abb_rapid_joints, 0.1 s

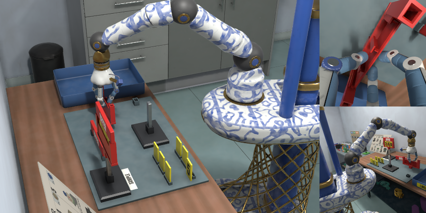R joints -16 46 -27 80 23 60 -31, 607 -10 892, 0 1 -100, 97 26 0, 20, tips 0 -17 147, 16 9 147, -16 9 147. Torso joints 505. Base. Camera 521 1517 1833, -7 -84 -54, -100 9 0
MoveAbsJ [-15.8,45.5,-27.1,80.2,22.5,59.6,-31.0], vmax, fine, tool0;
g_MoveTo 20.1;
Set_thumb [0.0,-17.4,146.8];
Set_index [16.0,9.2,146.5];
Set_middle [-16.1,9.0,146.6];
Set_torso [504.7];
Set_base [0.0,0.0,0.0];

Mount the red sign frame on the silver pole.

MoveAbsJ [-16.2,45.9,-27.7,80.4,23.3,59.2,-31.4], vmax, fine, tool0;
g_MoveTo 11.9;
Set_thumb [0.0,-12.4,146.8];
Set_index [12.0,7.2,146.5];
Set_middle [-12.1,7.0,146.6];
